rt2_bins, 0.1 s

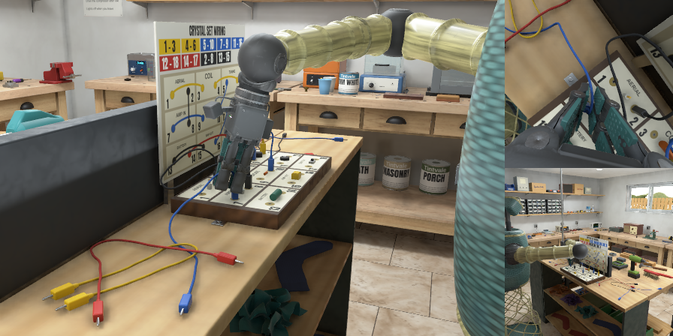R 601 15 947, 17 19 -97, 78 -63 2, 11. Base. Camera 52 684 1219, 57 -77 -27, -80 -60 2

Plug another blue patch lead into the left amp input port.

0 128 128 128 128 128 128 200 128 128 128
